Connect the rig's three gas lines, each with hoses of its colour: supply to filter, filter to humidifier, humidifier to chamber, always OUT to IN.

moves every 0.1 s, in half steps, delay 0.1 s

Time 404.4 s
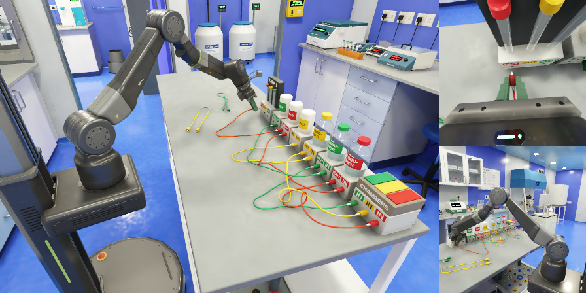C532 R543625542545588513527500404012e454524489

R506508500
R506504500
R508500500
R510496501501502498500
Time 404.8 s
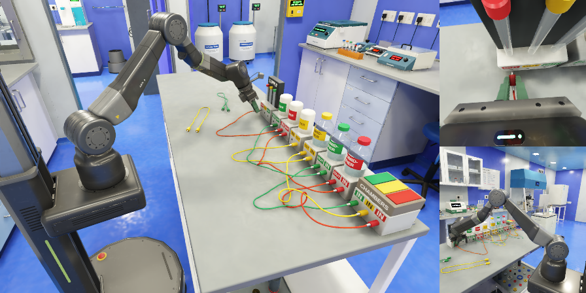C532 R545627543545588513527500404012e455526490

R510496501
R512496501501500496500
R516496502
R520496503502500494500
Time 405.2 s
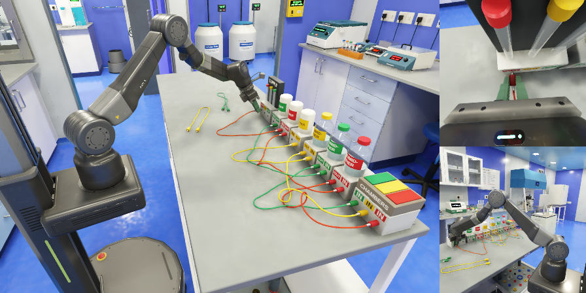C532 R546627543546588512526500403012e456527490

R524496505
R526494505
R529494506504498493500
R533494507505498491500
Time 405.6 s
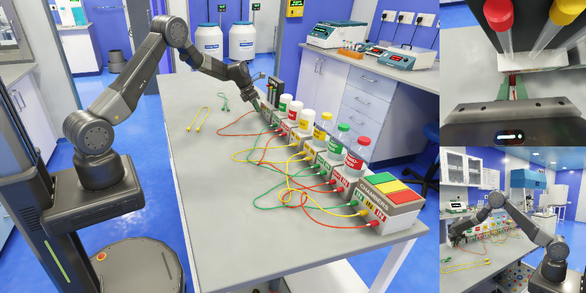C532 R547627543545588512526499403012e457528491

R533494509
R527494508503500490500
hold
hold
